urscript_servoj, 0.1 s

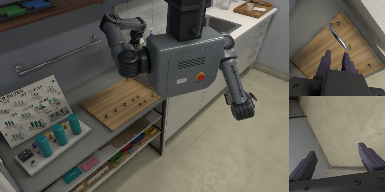R joints -55 -3 29 118 34 -48 -47, 18 -593 66, -4 -71 -70, -2 70 -71, 94. L joints 102 5 -118 73 -72 6 132, 584 73 254, 17 15 -97, -43 -88 -21, 28. Torso joints 508. Base. Camera -799 480 1118, 71 -26 -65, -35 -94 0
servoj([-0.9636, -0.0563, 0.5079, 2.0577, 0.5948, -0.8327, -0.8132]) # right
rq_move(0) # right
servoj([1.7715, 0.0843, -2.0578, 1.2756, -1.2586, 0.1126, 2.2975]) # left
rq_move(180) # left
set_torso([0.508])
set_base([0.000, 0.000, 0.0000])

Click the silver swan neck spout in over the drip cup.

servoj([-0.9635, -0.0560, 0.5085, 2.0574, 0.5936, -0.8324, -0.8119]) # right
servoj([1.7440, 0.0856, -2.0376, 1.2240, -1.2635, 0.0800, 2.4156]) # left
